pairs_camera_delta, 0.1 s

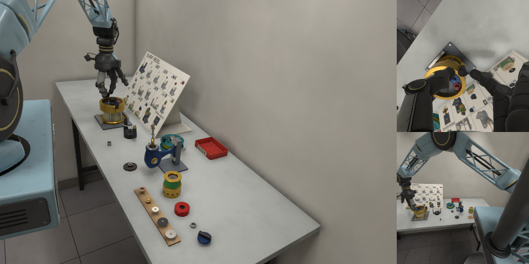R -413 -188 1275, -11 88 47, 25 -43 87, 30, tips 0 -28 177, 30 120 161, 0 25 178, -30 118 163. Camera 603, 11 -88 -47

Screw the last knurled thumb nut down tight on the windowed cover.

position x=+0 y=-1 z=+0 rotation rx=+2.7 ry=-21.5 rz=-11.5 grip=-5 thumb thumb_x=+0 thumb_y=+3 thumb_z=+0 index index_x=+0 index_y=+5 index_z=-4 middle middle_x=+0 middle_y=-2 middle_z=+0 ring ring_x=+0 ring_y=+5 ring_z=-4
